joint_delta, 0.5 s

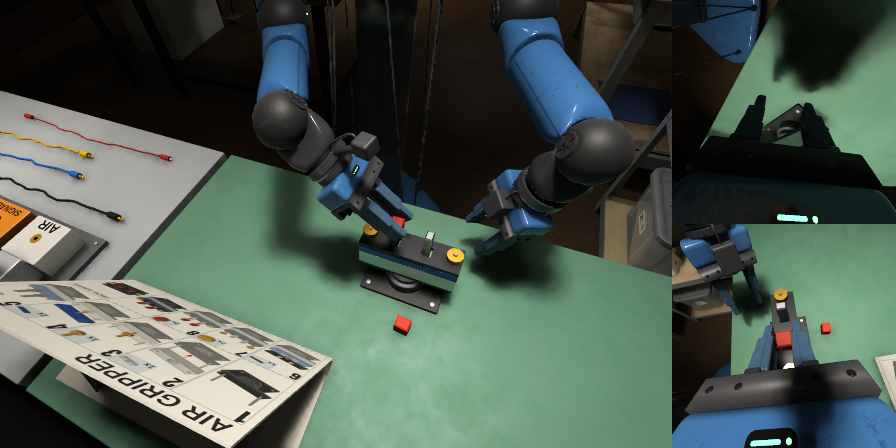R joints -11 18 81 43 -74 116, 591 31 1004, 24 72 -65, 95 -32 0, 23. L joints 3 24 70 18 -102 -79, 547 175 925, -14 -31 -94, 97 17 -20, 50. Torso joints 807. Base. Camera 913 6 1433, -59 -13 -80, -10 99 -8

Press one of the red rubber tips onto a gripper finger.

R500502488501507494490 L500502496500501500500
